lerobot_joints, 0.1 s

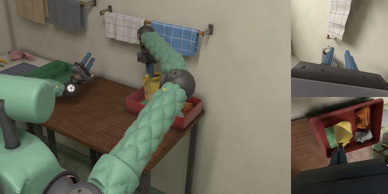R joints 109 2 -102 55 -74 98 -128, 934 115 187, -1 -15 -99, -1 -99 15, 3. L joints 99 70 -111 112 -53 -63 41, 856 445 228, 82 2 58, 58 1 -82, 35. Torso joints 456. Camera -357 -710 903, 73 48 -48, 56 -83 2
{"right_j1.pos": 108.7, "right_j2.pos": 2.2, "right_j3.pos": -101.7, "right_j4.pos": 55.3, "right_j5.pos": -74.0, "right_j6.pos": 98.4, "right_j7.pos": -128.3, "right_grip.pos": 2, "left_j1.pos": 98.9, "left_j2.pos": 69.5, "left_j3.pos": -110.6, "left_j4.pos": 112.1, "left_j5.pos": -53.2, "left_j6.pos": -63.4, "left_j7.pos": 41.3, "left_grip.pos": 32, "t1.pos": 455.6}

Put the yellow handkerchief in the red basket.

{"right_j1.pos": 107.9, "right_j2.pos": 0.8, "right_j3.pos": -102.1, "right_j4.pos": 54.2, "right_j5.pos": -74.4, "right_j6.pos": 98.2, "right_j7.pos": -128.0, "right_grip.pos": 3, "left_j1.pos": 98.9, "left_j2.pos": 69.5, "left_j3.pos": -110.6, "left_j4.pos": 112.1, "left_j5.pos": -53.2, "left_j6.pos": -63.4, "left_j7.pos": 41.3, "left_grip.pos": 32, "t1.pos": 455.6}
